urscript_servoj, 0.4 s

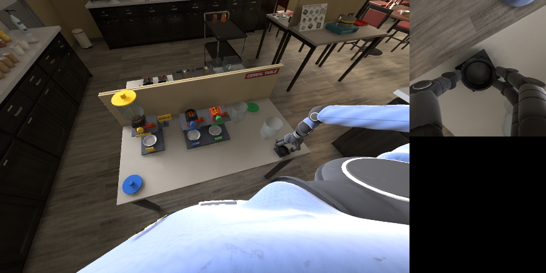R joints 51 87 -93 102 -49 -10 43, 438 -708 46, 0 0 -100, 52 85 0, 67, tips 0 -45 176, 15 45 178, -15 43 177. Torso joints 867. Base. Head -15 56. Camera 122 -29 931, 54 -14 -83, -26 -97 -1
servoj([0.8946, 1.5126, -1.6198, 1.7762, -0.8568, -0.1774, 0.7493])
rq_move(143)
set_thumb([0.000, -0.045, 0.176])
set_index([0.015, 0.045, 0.178])
set_middle([-0.015, 0.043, 0.177])
set_torso([0.867])
set_base([0.000, 0.000, 0.0000])
set_head([-0.2605, 0.9767])

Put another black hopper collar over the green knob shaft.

servoj([0.9436, 1.5277, -1.5494, 1.9137, -0.9973, -0.2255, 0.8706])
rq_move(167)
set_thumb([0.000, -0.023, 0.171])
set_index([0.015, 0.026, 0.175])
set_middle([-0.015, 0.027, 0.175])
